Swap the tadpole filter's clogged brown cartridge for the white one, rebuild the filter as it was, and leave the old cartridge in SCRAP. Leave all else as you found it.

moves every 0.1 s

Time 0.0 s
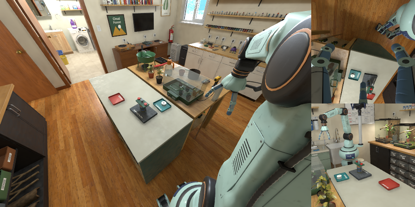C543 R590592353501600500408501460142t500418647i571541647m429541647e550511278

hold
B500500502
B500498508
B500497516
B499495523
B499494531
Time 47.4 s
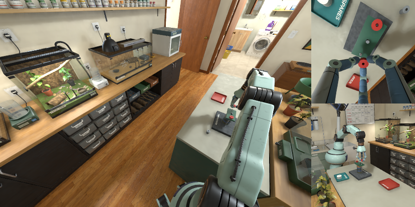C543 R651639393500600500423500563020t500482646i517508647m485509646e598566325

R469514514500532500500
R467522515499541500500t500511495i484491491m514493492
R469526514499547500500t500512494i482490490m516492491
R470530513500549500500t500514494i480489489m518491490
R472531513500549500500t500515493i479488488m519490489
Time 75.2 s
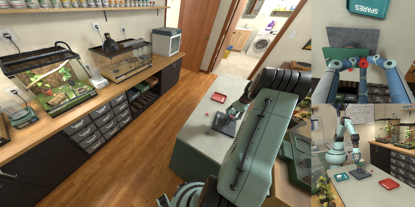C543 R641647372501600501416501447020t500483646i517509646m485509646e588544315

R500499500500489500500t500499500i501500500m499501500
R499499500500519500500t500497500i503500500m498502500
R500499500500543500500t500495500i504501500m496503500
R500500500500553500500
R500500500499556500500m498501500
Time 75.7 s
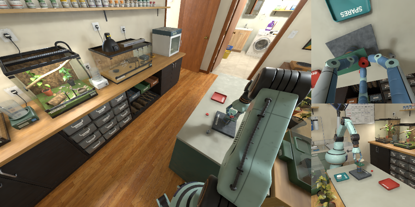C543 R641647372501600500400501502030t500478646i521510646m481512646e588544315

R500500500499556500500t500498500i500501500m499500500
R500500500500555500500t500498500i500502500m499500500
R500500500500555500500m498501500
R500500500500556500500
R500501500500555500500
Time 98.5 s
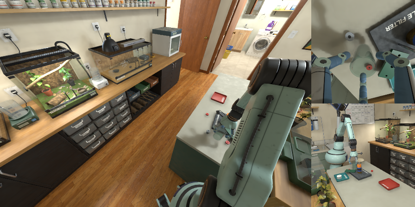C543 R619664352500600500600500493071t500456647i538522647m462522646e581535311

R500496500
R500489500
R500479500
R501469501500501500500
R505465506500503500500t500502500i498499500m502499500
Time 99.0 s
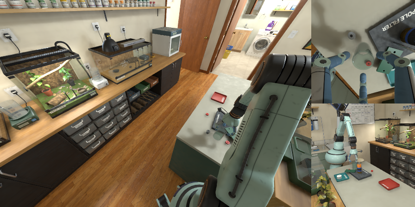C543 R620655352500600500600500492072t500456647i538522647m462522646e578531307

R512467513500507501500t500506499i493496499m507496499
R520473520500511501500t500502500i498499500m502499500
R527479529500515500500t500506499i493496499m507496499
R531487534500517500500t500502500i498498500m502499500
R533493535500518500500t500507499i492495499m508496499
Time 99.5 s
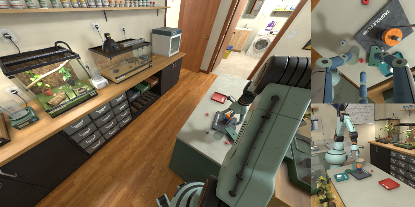C543 R631642365499600500595501470059t500462646i532519646m468518646e582534309

R533498535500518500500t500498501i502501501m498501501
R532501534500517500500
R526503528500513499500
R519503520501509499500t500499500
R511501512501505499500
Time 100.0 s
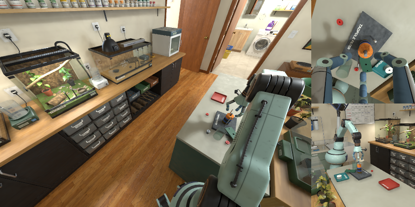C543 R646642380499600500584501445062t500460647i534519647m467519647e593551318

hold
hold
R500500500
hold
R500505500
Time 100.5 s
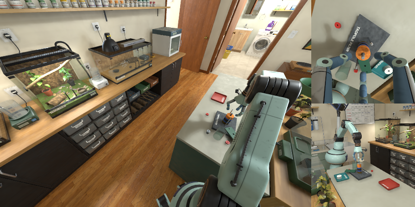C543 R648642381500600500583500444062t500461647i534519647m467519647e593552319

R499514501
R499524501
R500532501
R500536500
R500535500
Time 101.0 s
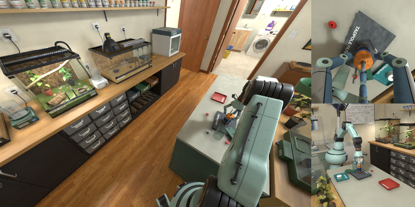C543 R647656382499600500583500444062t500461647i534519647m467519647e595558322

R500529500500502500500t500505500i495497500m504498500
R500522500500503500500
R500512500t500505500m504497500
R500505500500499500500t500505500i495497500m504497500
R500501500500498500500t500505500i495497500m504497500
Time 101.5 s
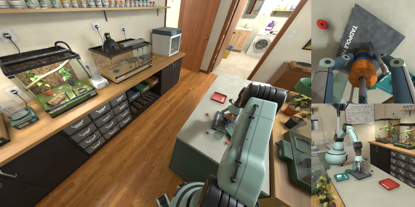C543 R647666382499600500582501442051t500467647i529516647m471517647e597563323

Rt500505500i495497500m504498500
Rt500501500i498499500m502500500
Rt500505498i493496497m507497497
Rt500509497i488493495m512493496
R500496500t500511496i485492493m515491494
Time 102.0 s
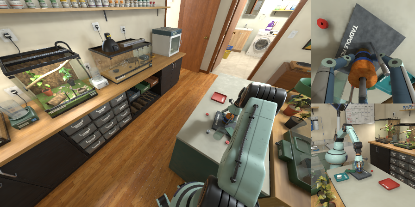C543 R647666382499600500582500443046t500469646i526515647m473516646e597563323

R500489500i486492494
R500481500i486493495m514492495
R500473500
R500467500
R500465500500499500500
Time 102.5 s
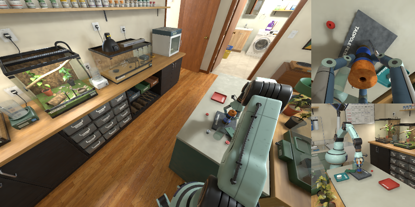C543 R647655382500600500582501443045t500470646i526514646m473515646e595557321

R500465500
R500468500
R498473500
R494482501
R487493503
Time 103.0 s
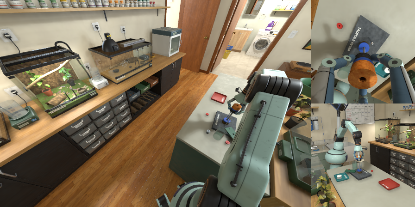C543 R646639382500600500583500444045t500470646i526515646m473515646e592551318

R479504506
R471513508
R464522509
R461529509
R460533510
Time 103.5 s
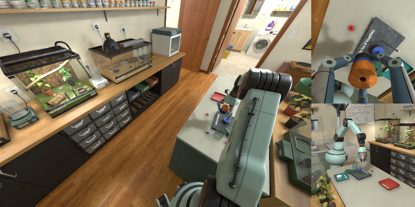C543 R630648386500600500583500444045t500470646i526515646m473515646e584549322

R461537510
R463539509
R468540508
R473540507
R480537505
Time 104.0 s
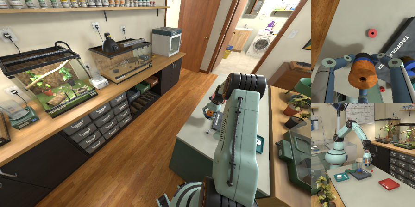C543 R611669391500600500583500444045t500470646i526515646m473515646e578555329

R488531503
R495523501
R498516500
R500509500
hold
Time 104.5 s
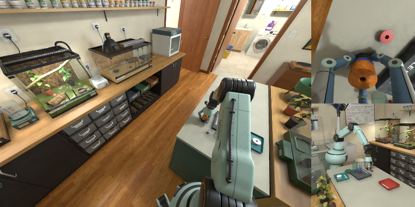C543 R608681392499600500583501444045t500470646i526515646m473515646e577562333

hold
Rt500508497i489495496m511494496
Rt500503499i496498499m504498499
Rt500499500i501501500m499501500
Rt500497500i503502500m497502500
Rt500495500i504502500m496502500
Rt500492500i508505500m493504500
R500500500i506504500m495503500
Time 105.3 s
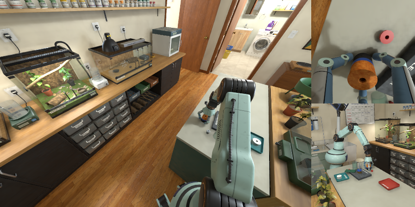C543 R608681392499600500583501444059t500463646i532518647m467518646e578562333

Rm497502500
R500499500i501501500m500501500
R500492500
R500484500
R500474500
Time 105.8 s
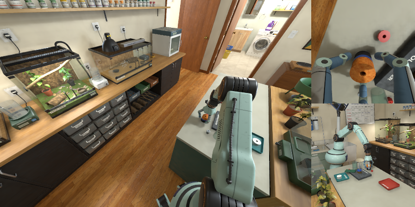C543 R608676392499600500583501444063t500460646i534520647m466520646e577559332

R500465500
R501460499
R504458498
R512457497
R522459495
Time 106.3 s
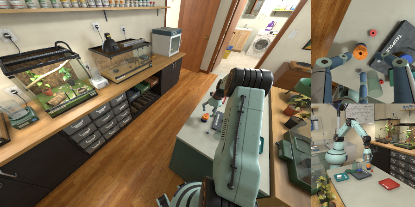C543 R612654391500600501583501444063t500460646i534520647m466520646e576548325

R533465492
R540474490
R544483489
R546489489
R546494489
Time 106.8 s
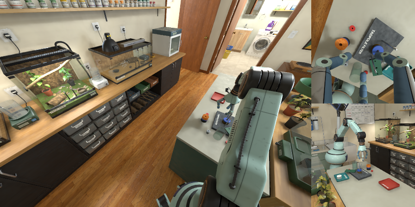C543 R634642385499600500583501444063t500460646i534520647m466520646e585547320

R544497489
R534499492
R522501495
R510501498
hold
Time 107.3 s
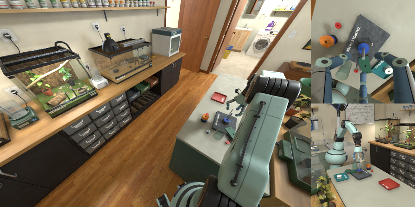C543 R648642382499600500583501444063t500460646i534520647m466520646e594553319

R500500500
hold
R500501500
R500507500
R499516500
R499525500
R500531500
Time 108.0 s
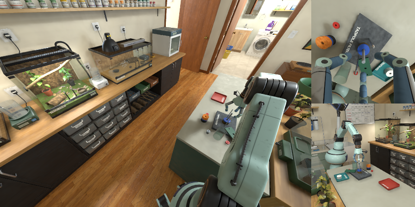C543 R647649382499600500583500444063t500460646i534520647m466520646e594555320

R500534500
R500534500
R500531500
R500528500500501500500t500504500i496497500m504497500
R500521500501502500500
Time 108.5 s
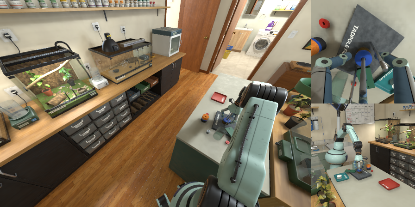C543 R647666382499600500582501443062t500461646i533520647m466520646e597563324

R500514500501503500500t500504500i496497500
R500507500500501500500t500504500i496498500m504498500
R500502500500498500500t500504500i496498500m504498500
R500500500500497500500t500504500i496498500m504498500
Rt500504500i496498500m504498500
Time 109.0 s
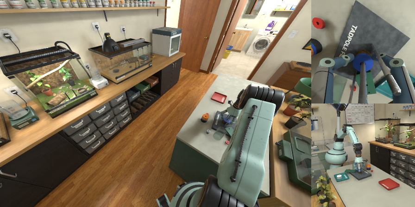C543 R647670382499600500583501444049t500467646i528516647m472516647e597565324

Rt500504500i499500500m500500501
Rt500503499i495497498m505497498
R500498500t500506498i490494496m511494496
R500490500t500509497i485491494m515491494
R500480500t500510497i486492495
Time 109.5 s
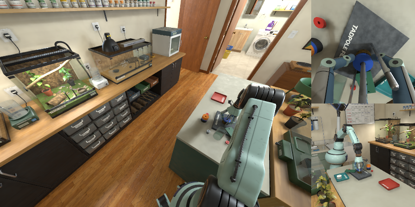C543 R647668382499600500583501444045t500469646i526515646m474515646e597564324

R500471500i486493495
R500466500
R500464500
R500464500
R500463500
